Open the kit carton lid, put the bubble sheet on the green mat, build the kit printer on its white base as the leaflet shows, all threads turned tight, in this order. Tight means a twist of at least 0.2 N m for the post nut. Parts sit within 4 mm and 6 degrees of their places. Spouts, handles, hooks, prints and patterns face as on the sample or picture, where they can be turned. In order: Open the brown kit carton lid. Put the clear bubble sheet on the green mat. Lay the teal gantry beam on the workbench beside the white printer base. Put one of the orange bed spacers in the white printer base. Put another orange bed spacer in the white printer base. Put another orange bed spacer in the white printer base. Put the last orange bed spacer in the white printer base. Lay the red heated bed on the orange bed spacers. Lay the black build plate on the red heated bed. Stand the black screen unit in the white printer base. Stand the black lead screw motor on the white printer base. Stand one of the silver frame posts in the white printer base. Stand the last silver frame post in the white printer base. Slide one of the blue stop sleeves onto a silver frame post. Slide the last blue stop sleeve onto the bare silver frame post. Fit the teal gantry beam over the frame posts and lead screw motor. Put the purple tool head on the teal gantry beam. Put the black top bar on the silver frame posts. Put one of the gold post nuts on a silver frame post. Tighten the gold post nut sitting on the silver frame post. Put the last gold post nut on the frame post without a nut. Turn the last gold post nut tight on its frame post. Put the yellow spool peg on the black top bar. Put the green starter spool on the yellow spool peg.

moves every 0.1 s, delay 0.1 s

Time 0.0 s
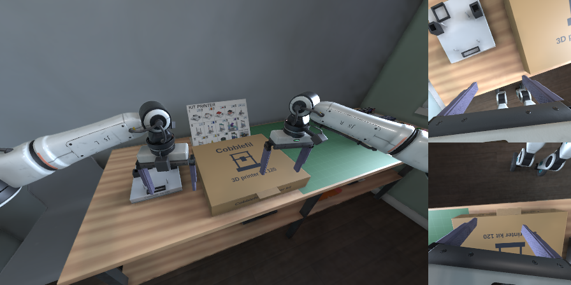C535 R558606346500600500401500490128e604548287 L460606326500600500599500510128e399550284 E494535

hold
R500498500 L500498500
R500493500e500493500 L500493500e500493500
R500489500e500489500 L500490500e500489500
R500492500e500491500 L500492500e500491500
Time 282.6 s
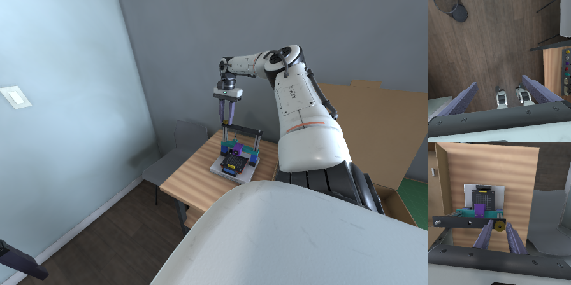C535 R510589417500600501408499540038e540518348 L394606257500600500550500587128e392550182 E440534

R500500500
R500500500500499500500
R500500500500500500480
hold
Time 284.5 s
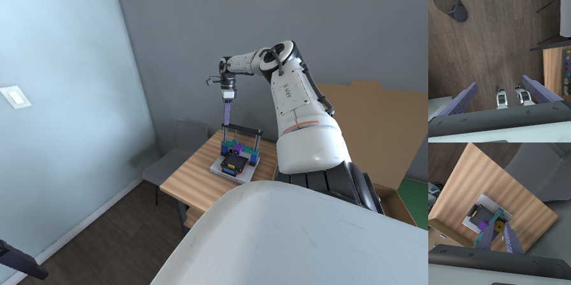C535 R511589417500600500510500599028e537515347 L394606257500600500550500587128e392550182 E440534

R500500500501553500500
R500500500501552500500
R500500500500552500500
R500500500500553500500
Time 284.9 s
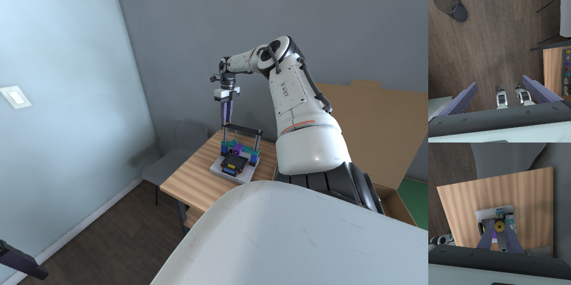C535 R511589417500600500585500553028e534513347 L394606257500600500550500587128e392550183 E440534

R500500500500553500500
R500500500500552500500
R500500500500552500500
R500500500500552499500e489494497
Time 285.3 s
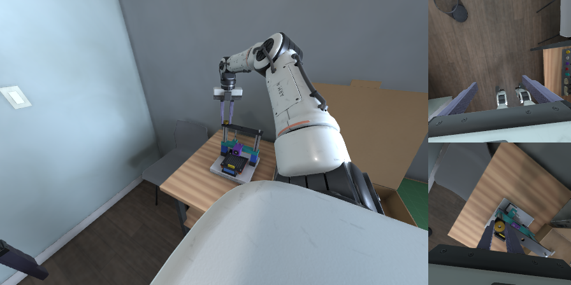C535 R511589417500600500599500485028e532511346 L394606257500600500550500587128e392550183 E440534

R500500500500552499500
R500500500500553500500
R500500500500553500500
R500500500500552500500
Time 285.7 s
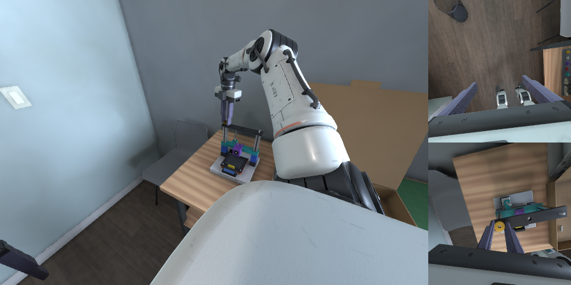C535 R510589417500600500549500413028e527509345 L394607257500600500550500587128e392550182 E440534

R500500500500552500500
R500500500500552500500
R500500500500553500500
R500500500500553500500
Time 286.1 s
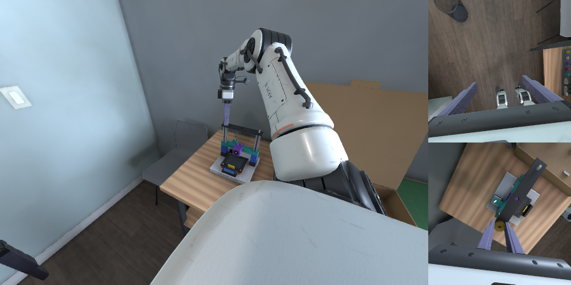C535 R511589417500600500482500402028e525509344 L394607257500600500550500587128e392550182 E440534

R500500500500549500510
R500500500500530500500
hold
hold
